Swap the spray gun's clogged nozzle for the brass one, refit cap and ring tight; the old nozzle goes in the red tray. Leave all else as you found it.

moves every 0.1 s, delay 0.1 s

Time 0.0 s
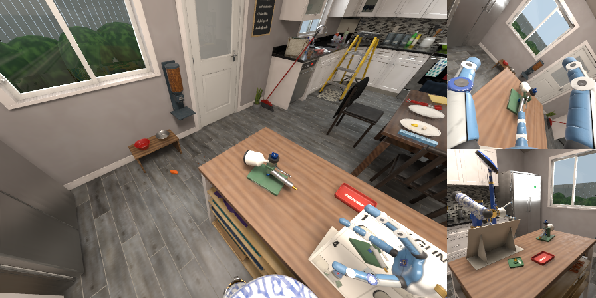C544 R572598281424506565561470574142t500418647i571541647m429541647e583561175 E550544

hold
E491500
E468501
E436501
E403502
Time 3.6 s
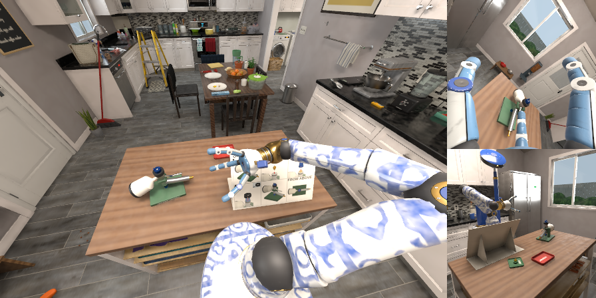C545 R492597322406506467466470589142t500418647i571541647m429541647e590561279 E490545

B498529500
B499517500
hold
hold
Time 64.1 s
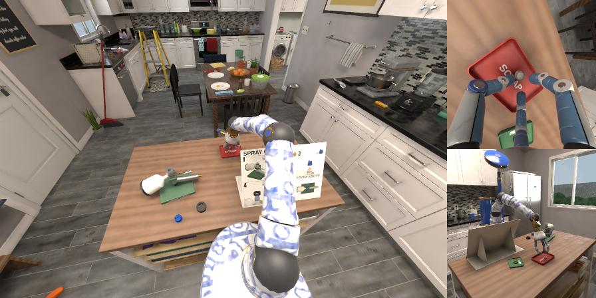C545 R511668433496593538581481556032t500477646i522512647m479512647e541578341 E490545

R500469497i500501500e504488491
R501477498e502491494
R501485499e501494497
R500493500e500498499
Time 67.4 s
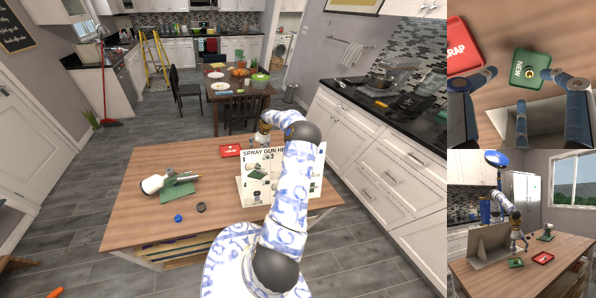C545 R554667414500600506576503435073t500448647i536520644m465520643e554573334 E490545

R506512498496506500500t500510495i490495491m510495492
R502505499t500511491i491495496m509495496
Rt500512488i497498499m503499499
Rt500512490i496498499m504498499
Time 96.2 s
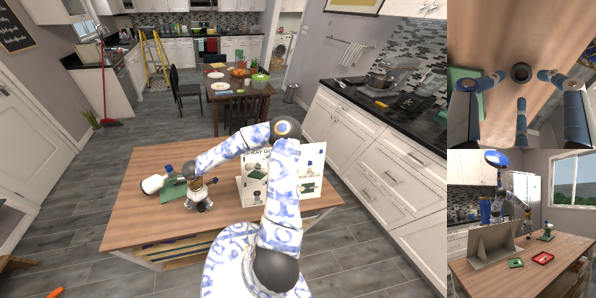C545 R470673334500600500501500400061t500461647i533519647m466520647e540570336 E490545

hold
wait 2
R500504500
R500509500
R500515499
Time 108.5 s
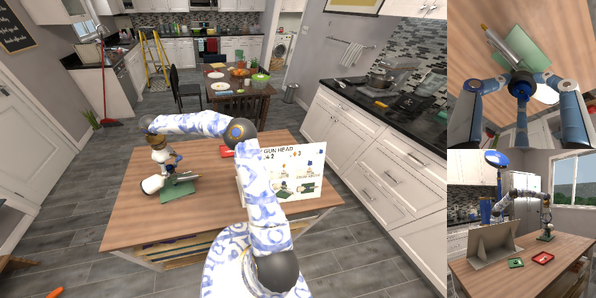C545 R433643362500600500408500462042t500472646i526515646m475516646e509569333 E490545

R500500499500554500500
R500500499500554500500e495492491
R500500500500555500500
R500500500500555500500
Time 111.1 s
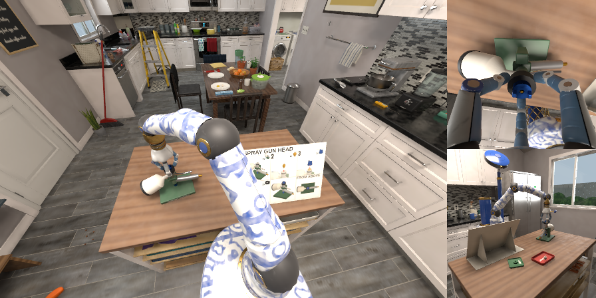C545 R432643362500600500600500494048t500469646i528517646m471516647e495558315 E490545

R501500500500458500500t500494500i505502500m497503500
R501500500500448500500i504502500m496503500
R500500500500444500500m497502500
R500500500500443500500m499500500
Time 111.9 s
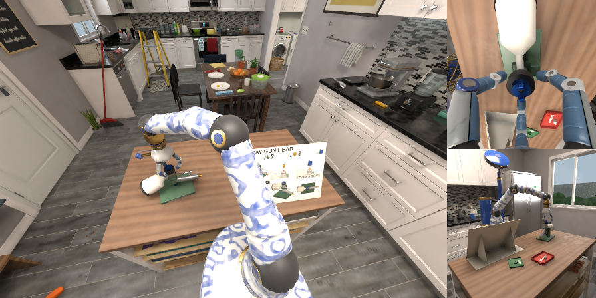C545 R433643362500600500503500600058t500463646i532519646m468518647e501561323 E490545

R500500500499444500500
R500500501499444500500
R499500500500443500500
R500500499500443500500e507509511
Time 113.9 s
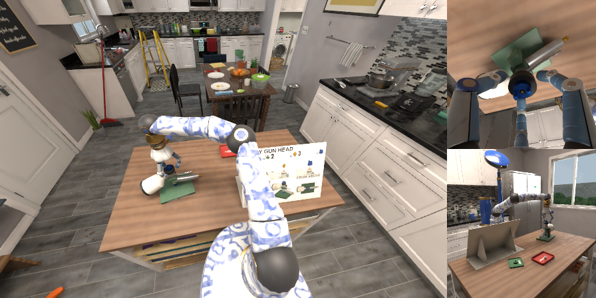C545 R433643362500600500583500444058t500463646i532519646m468518647e512582342 E490545

hold
hold
hold
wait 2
Rt500504500i496498500m505498500
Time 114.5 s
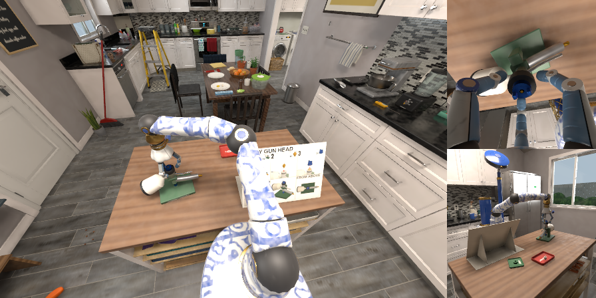C545 R433643362500600500583500445058t500463646i532519646m468518647e512582342 E490545

hold
Rt500504500i496498500m505498500
Rt500504500i496498500m504497500
Rt500504500i496498500m504497500
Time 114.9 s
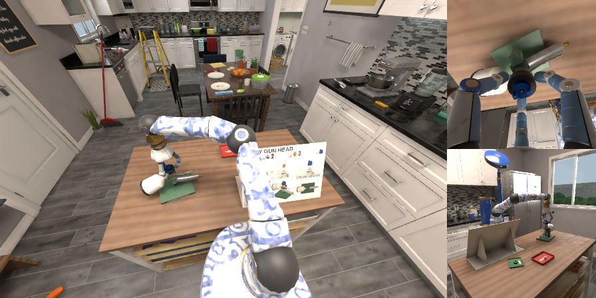C545 R433643362500600500583500445048t500468646i528516646m472516647e512582342 E490545

Rt500504500i496497500m500499500
Rt500503499i495497498m506496498
Rt500514495i482489492m520489491
Rt500523490i471483484m531482483
Rt500526488i468481481m534481480
R500499501500508500500
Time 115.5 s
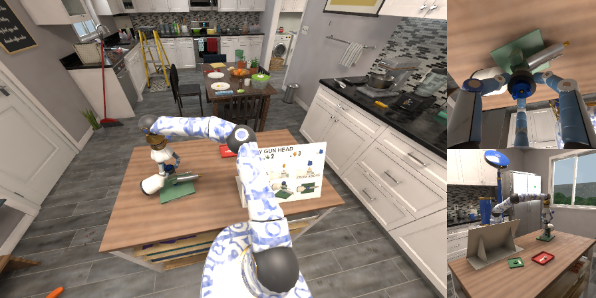C545 R433643362500600500583500445042t500472646i526515646m474515646e512582342 E490545

R500499501500521500500e499498499
R500499501501536500500i468482481m532481480
R501499501501548500500t500524489m532480480
R501499500500555500500e499489494
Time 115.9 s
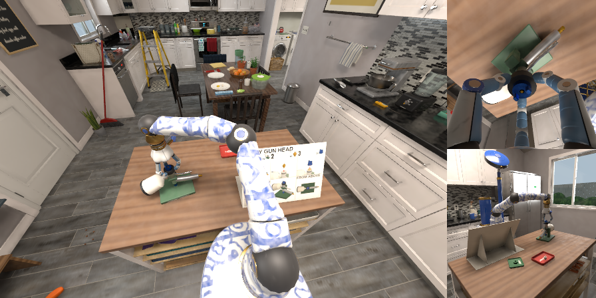C545 R433644362500600500547500412042t500472646i526515646m475515646e512579341 E490545

R501499500500557500500
R501499500500557500500
R501499500501557500500e498488491
R501499500501557500500
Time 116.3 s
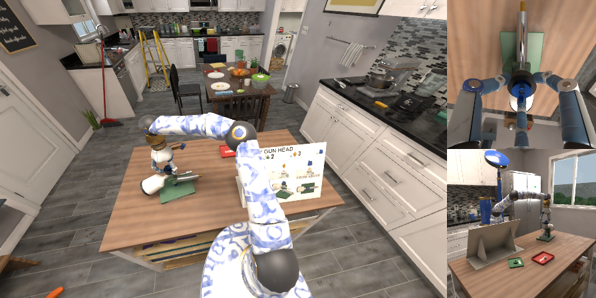C545 R433644362500600500474500403042t500472646i526514646m475515646e511576338 E490545

R501499500500557500500
R501499499500557500500e497489491
R501499499500557500500i467483481
R501499499500557500500
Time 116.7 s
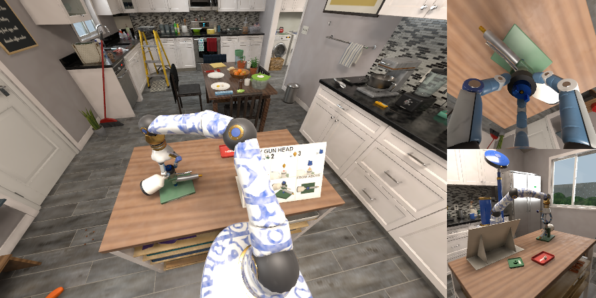C545 R433643362500600500410500457042t500472646i526515646m475515646e509571334 E490545

R501499499501557500500
R501499499501556500500e495490490
R500499498500556500500
R500499498500557500500
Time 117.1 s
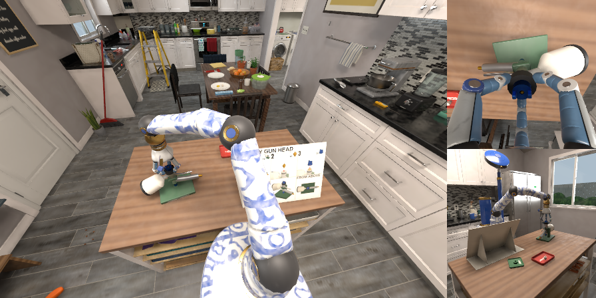C545 R433644361500600500413500549042t500472646i526515646m475515646e506565329 E490545

R500499498500557500500
R500499499501557500500e494493490
R500499499501557500500
R500499499500557500500
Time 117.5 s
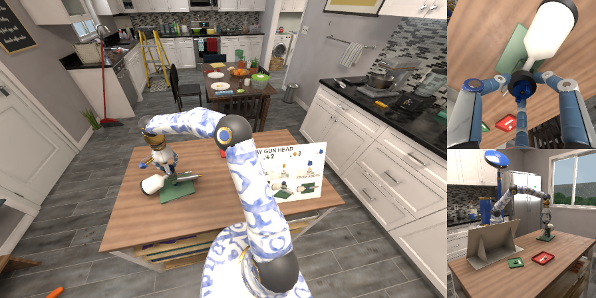C545 R433643361500600500481500598042t500472646i526515646m475515646e503561324 E490545

R500499499500556500500
R500499499501556500500
R500499499501557500500e493495491
R500499500500557500500
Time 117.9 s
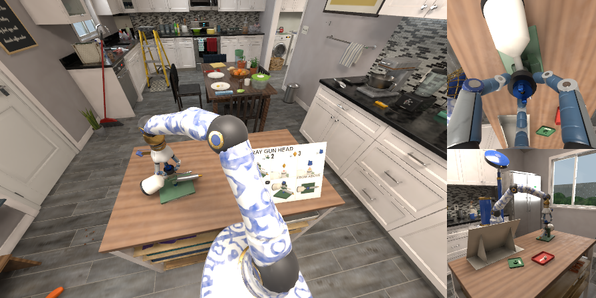C545 R433644361500600500562500578042t500472646i526515646m475515646e499559320 E490545

R500499500500557500500
R500498500501557500500
R500498500501557500500i467484481m531480481
R500498500500544500500
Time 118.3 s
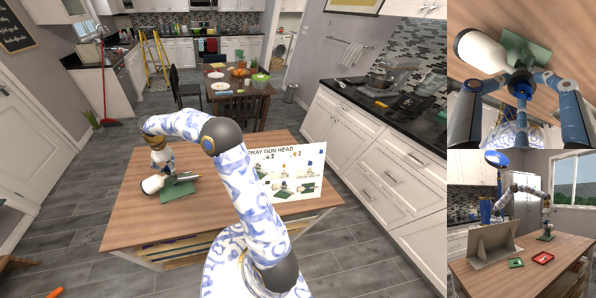C545 R432644361500600500600500504042t500472646i526515646m475515646e495557315 E490545

R500498500500521500500
hold
hold
hold
hold
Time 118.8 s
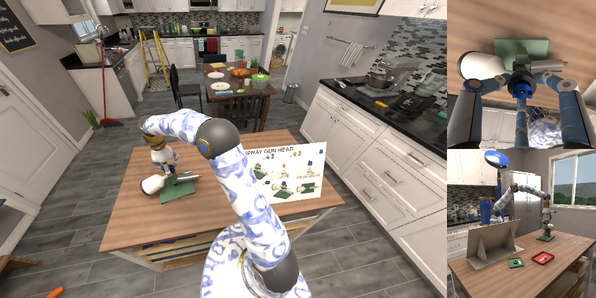C545 R432644362500600500599500485042t500472646i525515646m475515646e494557314 E490545

R500497499
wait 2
Rt500513495i482491492m517489492
Rt500499500i499500500m501500500
Ri501500500m499500500
R501497499500498500500t500499500i501501500m499500500
R501498499500486500500t500499500i501501500m499500500
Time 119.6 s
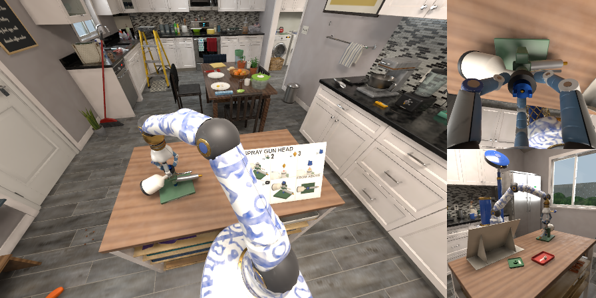C545 R432643361500600500599500487047t500470646i528517647m473516647e495557314 E490545

R501500500500471500500t500498500m498501500e506502507
R501501500500457499500t500494500i504501500m496503500
R501501500499448499500
R501500500499444500500m497502500
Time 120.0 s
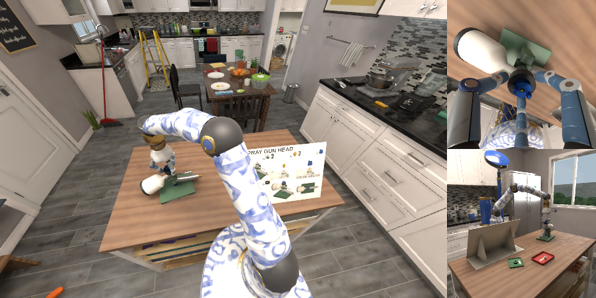C545 R432643361500600500594499535053t500465646i530518647m470517647e496558316 E490545

R502500501499443500500e510504512
R501500501499444500500
R500500500499444500500
R500500500500443500500
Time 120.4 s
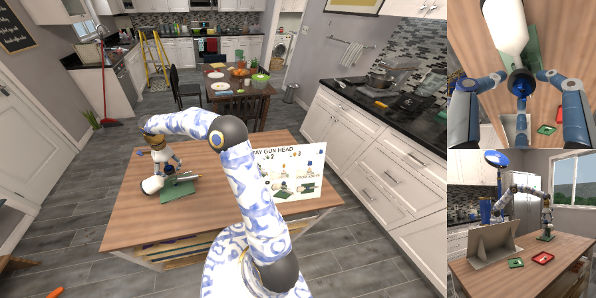C545 R433643361500600500535500594058t500463646i532518647m468519647e500560321 E490545

R500500500500443500500e509507511
R500500500499443500500
R500500500499443500500
R500500500499444500500
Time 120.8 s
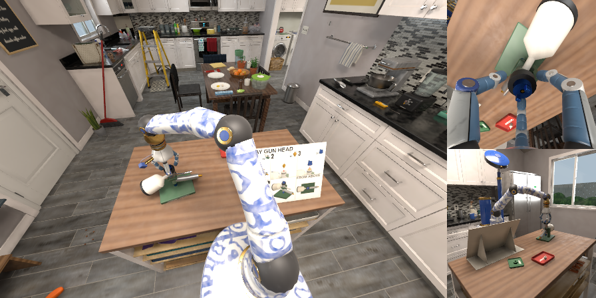C545 R433643361500600500442500582058t500463646i532518647m468519647e504563326 E490545

R500500500500444500500e507510512
R500500500500443500500
R500500500500443499500
R500499500500444499500
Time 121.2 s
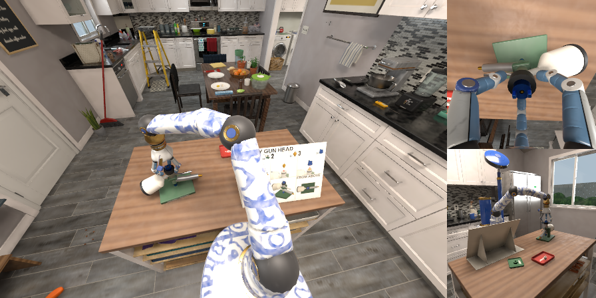C545 R433643361500600500402500520058t500463646i532518647m468519647e507566330 E490545

R500500500499443500500e506512512
R500500500499443500500
R500500500500444500500
R500500500500444500500e505512510
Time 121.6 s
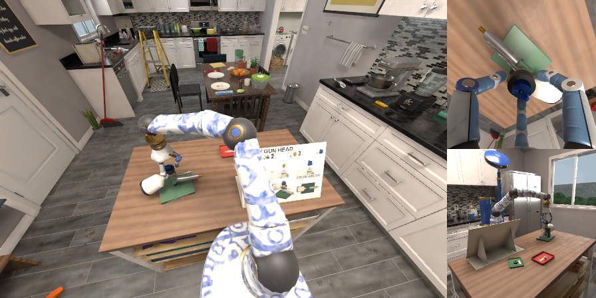C545 R433643361500600500427500431058t500463646i532518647m468519647e510571335 E490545

R500500500500443499500
R500500500500443500500
R500500499500443500500e504512509
R501500500500444500500
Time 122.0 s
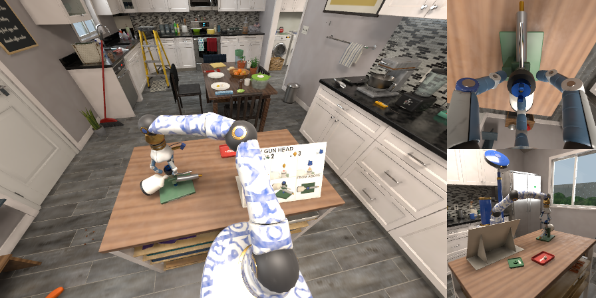C545 R433643361500600500505500400058t500463646i532518647m468519647e511577339 E490545

R500500500500444500500
R500499500500443500500e502512507
R500499500500447500500
R500500500500467500500
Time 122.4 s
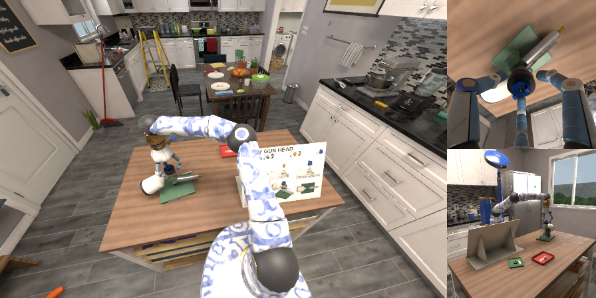C545 R433643362500600500577500437058t500463646i532518647m468519647e512582342 E490545

hold
hold
hold
R500500500500500500500
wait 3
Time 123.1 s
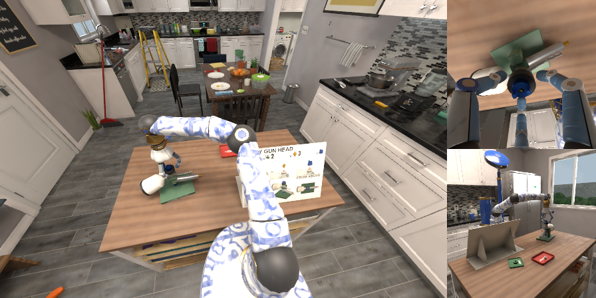C545 R433643361500600500583500445058t500463646i532518647m468519647e512582342 E490545

hold
R500501500
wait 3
Rt500504501i495497500m505497500
hold
Rt500504500i495497500m505497500
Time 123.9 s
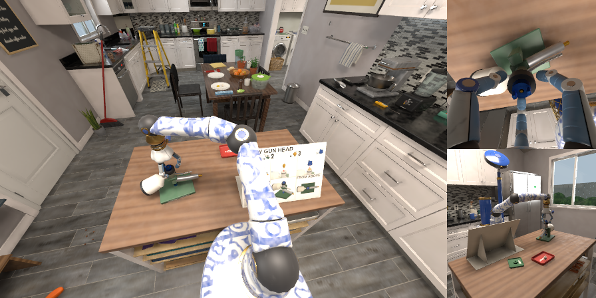C545 R433643361500600500583500445053t500465647i530517647m470517647e512582342 E490545

Rt500506500i495497500m505497500
Rt500506500i499500500m505497500
Rt500501499i498499499m502499499
Rt500510496i485491494m514492494
Rt500520491i472484486m526485486
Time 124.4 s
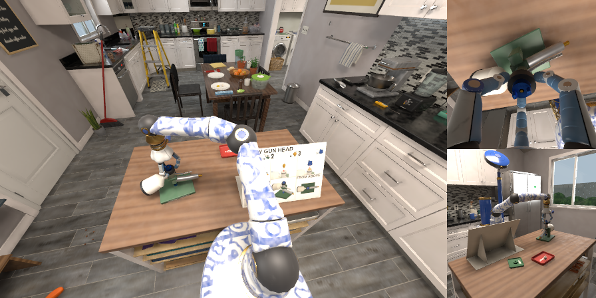C545 R433644361500600500583500445046t500469646i527516647m474515647e512582342 E490545

Rt500527487i466480479m533481479
Rt500526488i467481480
R500499500500507500500m533482480
R500499500500521500500e499498499
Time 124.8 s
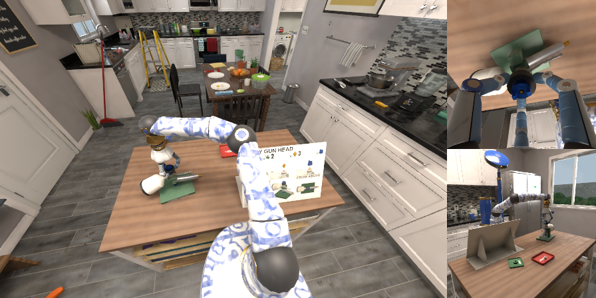C545 R433644361500600500581500441043t500471646i526515646m475515646e512582342 E490545

R500499500500536500500m532481481
R501499500500548500500
R501499500500555500500e498489493
R501499500500557500500
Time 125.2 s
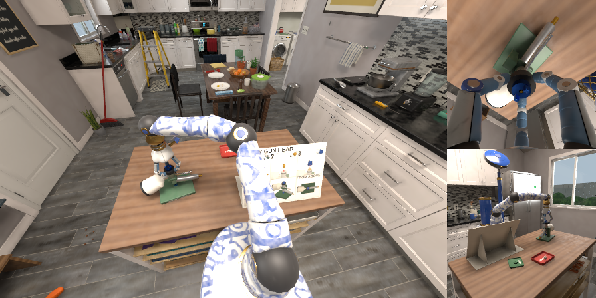C545 R433644361500600500527500404043t500470646i526514646m476515646e512578340 E490545

R501499500501557500500
R501499500501557500500e497489493
R501499500500557500500
R501499500500557501500
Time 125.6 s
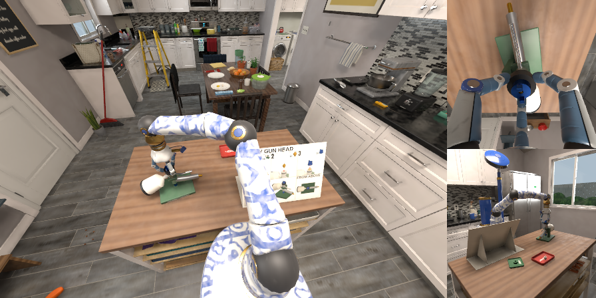C545 R433644362500600500454500411043t500471646i526514646m475515646e510574337 E490545

R501499500501557500500
R501499500500556500500e496490491
R501499500500556500500
R501499499501557500500
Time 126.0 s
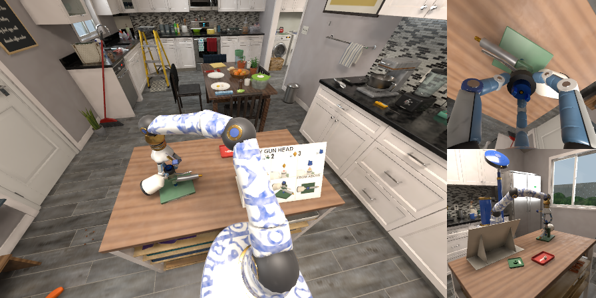C545 R433644362500600500401500487043t500471646i526514646m476515646e508569332 E490545

R501499499501557500500i466483480m531480481e495489490
R501499499500557500500
R501499499500557500500
R501499499501557500500
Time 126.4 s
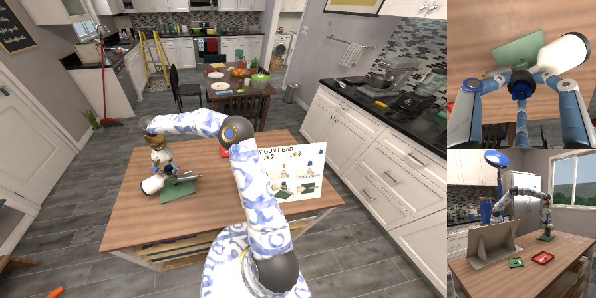C545 R433644362500600500426500567043t500471646i526515646m475515646e505564328 E490545

R501499499501557500500e494492489
R501499499501557500500
R501499499500556500500
R501500499500556500500
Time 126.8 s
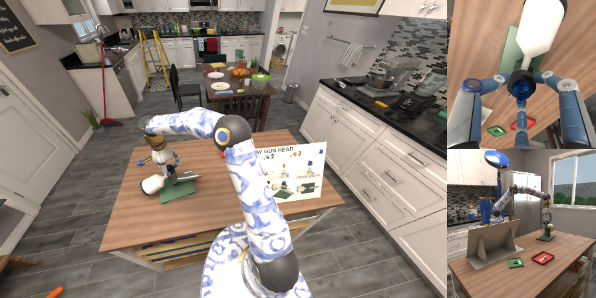C545 R433644361500600500502500600043t500471645i526515646m475515646e502561323 E490545

R501500499501557500500e493495491
R501499499501557500500
R501499499500557500500
R500500499500557499500
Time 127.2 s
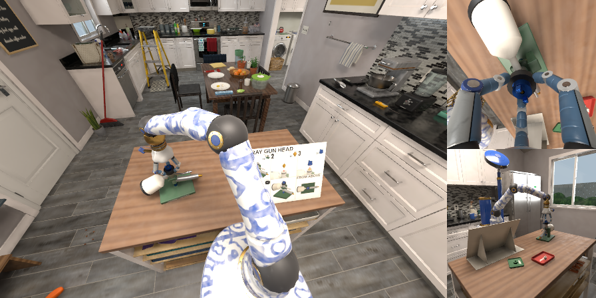C545 R433644361499600500578500563043t500471646i526515646m476515646e499558319 E490545

R500500499500556499500
R501499499501556500500
R501499499501544500500
R501500499500522500500
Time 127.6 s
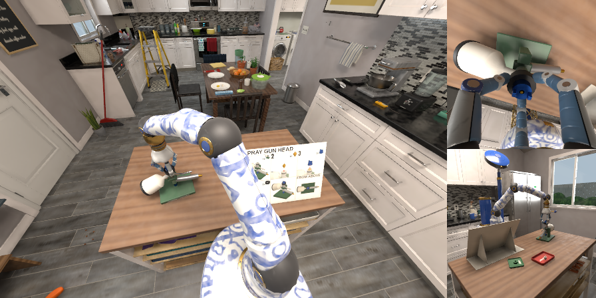C545 R433644361500600500600500490042t500471646i526515646m475515646e495557314 E490545

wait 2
Rt500519492i473487487m524484487
Rt500507498i490495497m509494497
Rt500499500i501500500m500501500
R500500499500497500500t500499500i501501500m499501500e502501504
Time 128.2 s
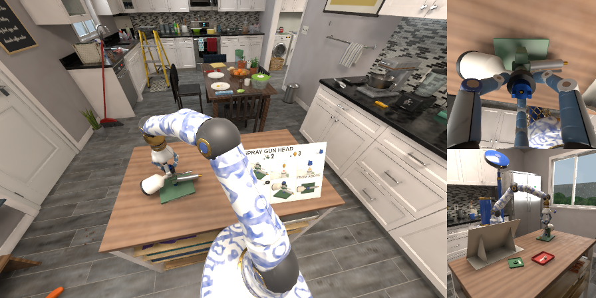C545 R433644361500600500599500485045t500469646i527515647m475515646e495557314 E490545

R500500500500487500500t500499500i501501500m499501500
R501500501500474499500t500499500i501501500m498501500
R500500500499462499500t500496500i504502500m495503500
R500500500499454500500t500495500i504503500m495503500
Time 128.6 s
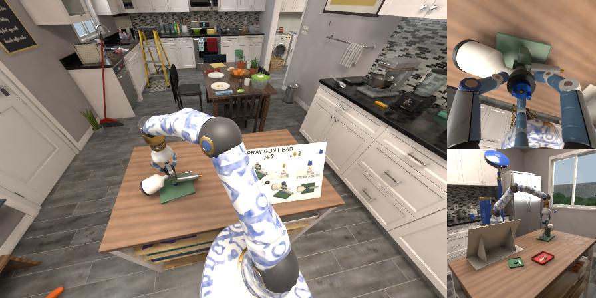C545 R433644361501600500598499521051t500466646i530517647m472517646e496558317 E490545

R500500501500450501500t500497500i503502500
R500500501500449500500i501501500
R500500500499449500500e508506512
R500500500499449500500
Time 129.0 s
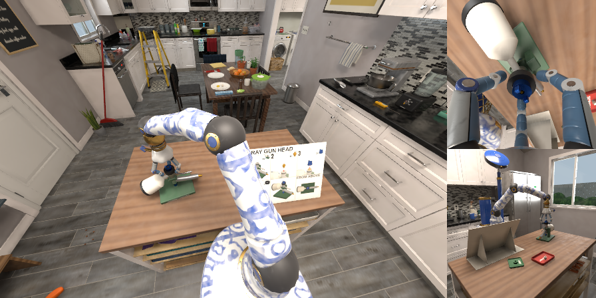C545 R433644362500600500556500583058t500463646i532518647m468519647e499559320 E490545

R501499501500450500500
R500500500500450500500
R499500500499449500500e507507511
R500500500499449500500
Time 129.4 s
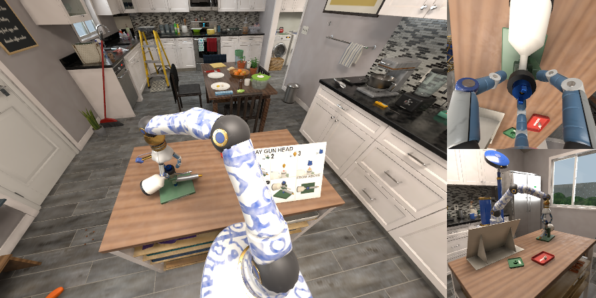C545 R433644362500600500483500599058t500463646i532518647m468519647e502562324 E490545

R500500500500450500500
R500499500500450500500e507508510
R500500500500449499500
R500500500500453499500
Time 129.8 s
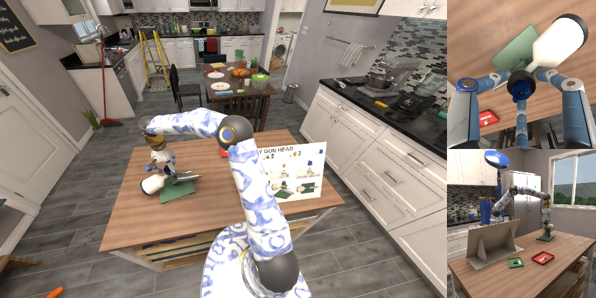C545 R433644362500600500425500567058t500463646i532518647m468519647e505564328 E490545

R500500500500471500500
hold
hold
hold
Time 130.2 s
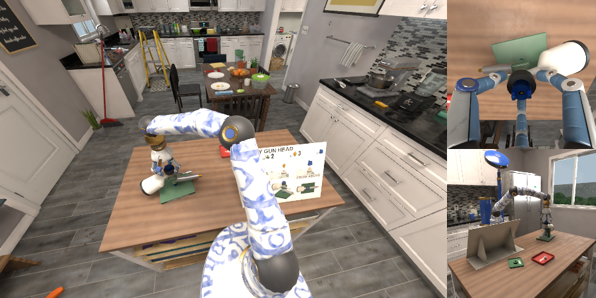C545 R433644362500600501407500537058t500463646i532518647m468519647e506566330 E490545

R500499499500500500500
hold
R500500500
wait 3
Rt500504501i495497500m504497500
hold
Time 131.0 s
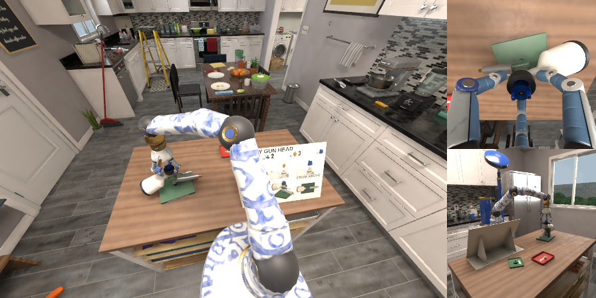C545 R433644362500600501407500536058t500463646i532518647m468519647e506566330 E490545

Rt500504500m504497500
Rt500506500i495497500m504498500
Rt500506500i495497500m504498500
Rt500501500i499500500m504498500
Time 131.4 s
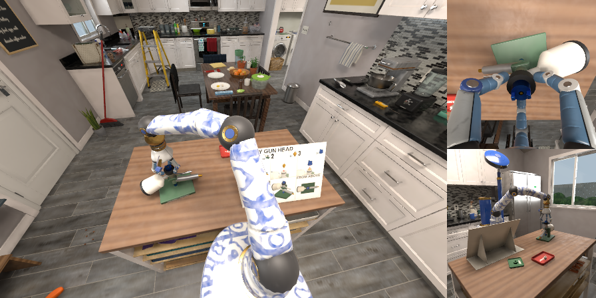C545 R433644362500600501407500536046t500469647i527515647m473516647e506566330 E490545

Rt500506498i493496497m507496498
Rt500516493i480488490m519489491
Rt500526488i469482482m530483483
Rt500528487i467481480m532481481
R500499500500507500500
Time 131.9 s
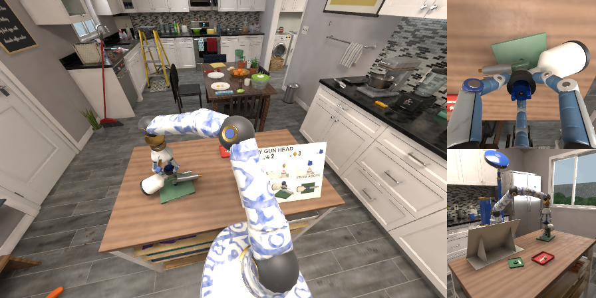C545 R433644362500600501407500536042t500471646i525514646m475515646e506566330 E490545

R500499500500518500500
R500499500500531500500e497497497
R500499500500541500500
R500499500500547500500
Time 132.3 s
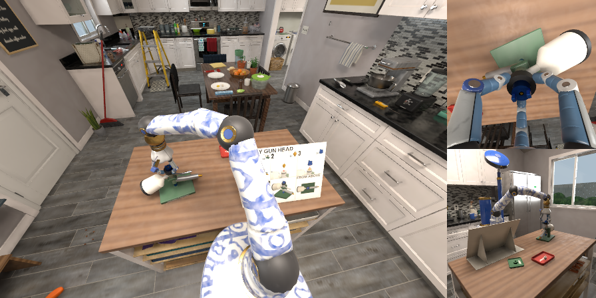C545 R433644362500600500419500559042t500471646i525514646m475515646e505565329 E490545

R500499500500549500500
R500499500500549500500
R499499500501548500500
R499499500501548500500e495496493
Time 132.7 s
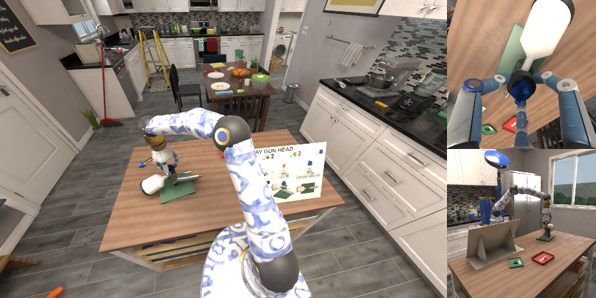C545 R433644362500600499479501598042t500471646i525515646m475514646e502562325 E490545

R500499500501549500500
R500499501500538500500
R499499501500518500500
hold
